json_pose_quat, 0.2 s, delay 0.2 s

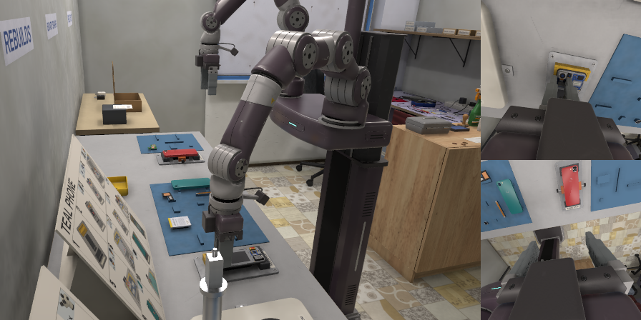R 345 -227 283, 0 0 -100, 0 -100 0, 94. L 472 425 38, 1 0 -100, 0 -100 0, 17. Base. Camera 690 1092 534, -32 -88 -35, -94 32 6
{"right": {"position": [0.345, -0.227, 0.283], "rotation": [0.000, 1.000, 0.000, -0.001], "gripper": 0.094}, "left": {"position": [0.472, 0.425, 0.038], "rotation": [0.000, 1.000, 0.001, 0.003], "gripper": 0.017}, "base": [0.000, 0.000, 0.000]}

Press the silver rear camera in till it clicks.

{"left": {"position": [0.473, 0.424, 0.042]}}
